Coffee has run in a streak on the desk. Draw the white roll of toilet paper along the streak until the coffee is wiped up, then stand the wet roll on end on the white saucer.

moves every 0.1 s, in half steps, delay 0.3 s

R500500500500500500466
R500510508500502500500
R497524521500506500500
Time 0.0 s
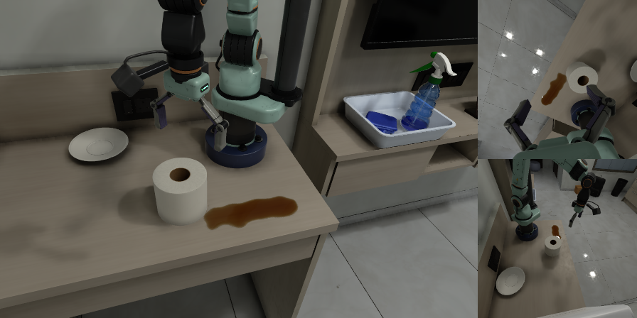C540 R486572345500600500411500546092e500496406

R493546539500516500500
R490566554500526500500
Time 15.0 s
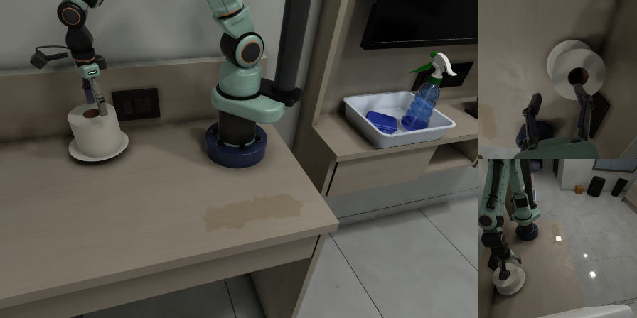C540 R424596409499600500433499574058e475501412

hold
hold
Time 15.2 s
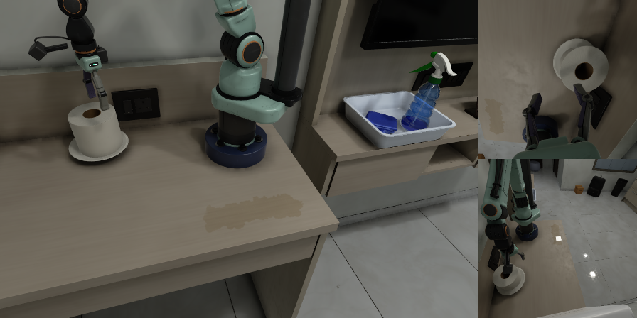C540 R426592406499600500433499574058e478500412

hold
hold
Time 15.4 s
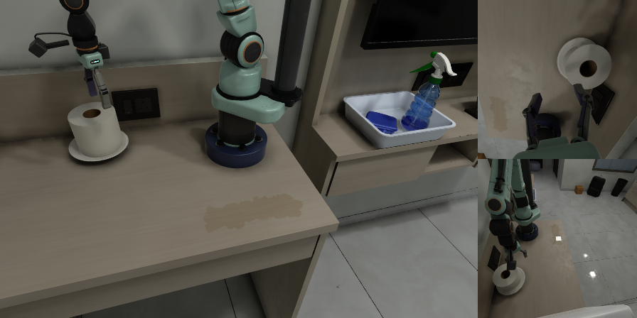C540 R428590404500600500433499574058e481499413

R500500500
hold
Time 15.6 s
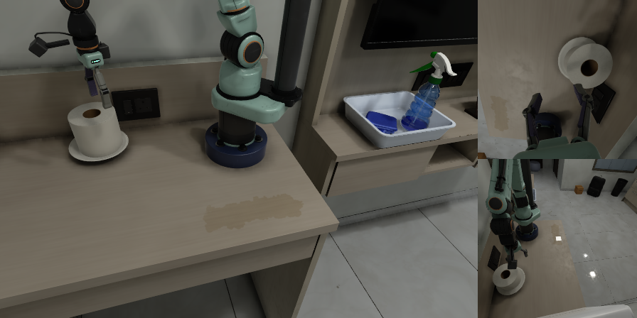C540 R429590404500600500433499574058e482498413

hold
hold
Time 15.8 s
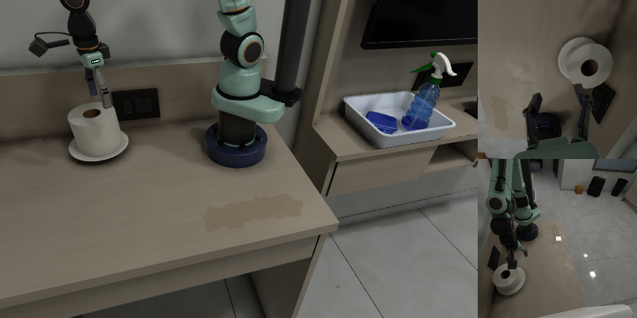C540 R429590404500600500433500574058e482498413

hold
hold
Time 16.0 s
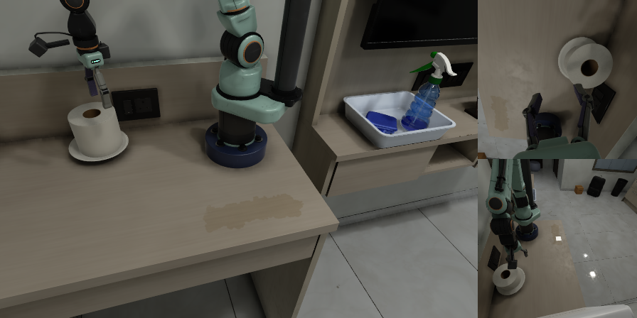C540 R429590404500600500433500574058e482498413

hold
hold
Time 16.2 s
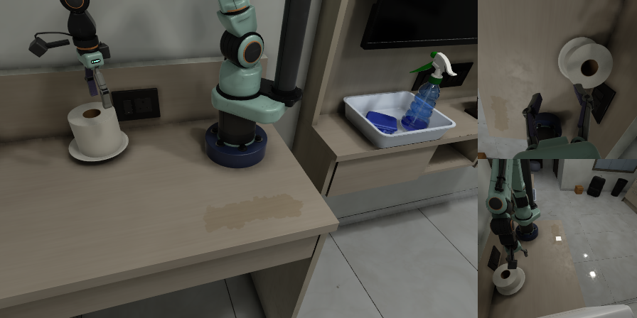C540 R429590404500600500433500574058e482498413

hold
hold
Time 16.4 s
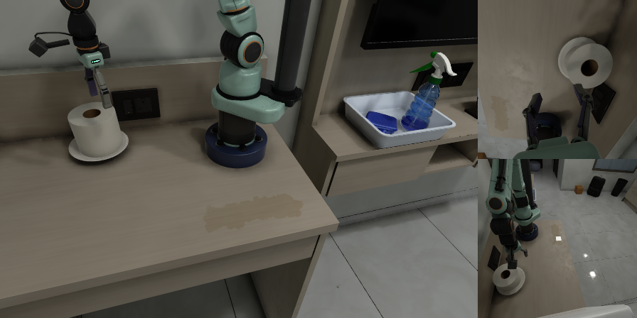C540 R429590404500600500433500574058e482498413

hold
hold
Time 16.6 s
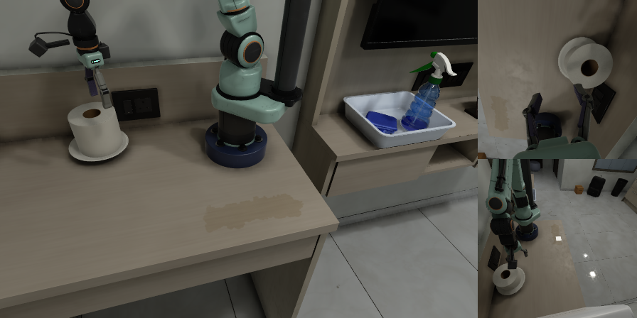C540 R429590404500600500433500574058e482498413

hold
hold
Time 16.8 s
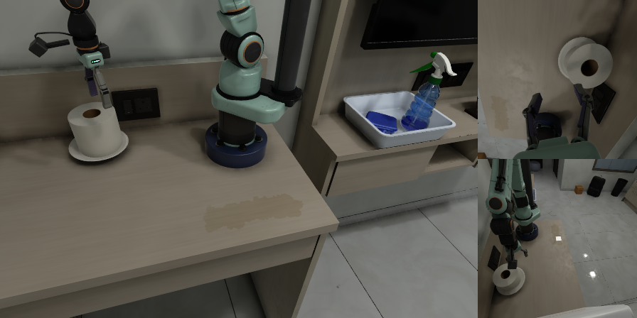C540 R429590404500600500433500574058e482498413

done
